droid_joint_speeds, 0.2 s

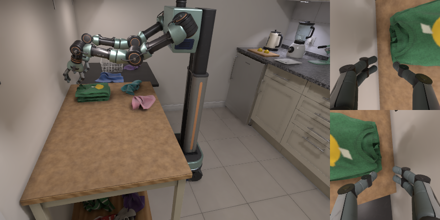R joints 53 -12 47 4 -80 5, 728 -70 153, 32 24 -92, 94 2 33, 34, tips 0 -26 145, 12 25 147, -12 25 147. L joints 52 -10 48 6 -80 3, 730 87 152, 32 -24 -92, -94 2 -33, 35, tips 0 26 145, 12 -25 147, -12 -25 147. Torso joints 741. Base. Camera 373 1306 632, -17 -85 -50, -99 16 5

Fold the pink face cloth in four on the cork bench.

[-0.10, 0.13, 0.54, 0.11, -0.77, 0.08, 0.73, 0.000, 0.000, 0.000, 0.000, 0.000, 0.000, 0.000, 0.000, 0.000, -0.07, 0.09, 0.47, 0.08, -0.74, 0.08, 0.72, 0.000, 0.000, 0.000, 0.000, 0.000, 0.000, 0.000, 0.000, 0.000, 0.000, 0.000, 0.000, 0.00]
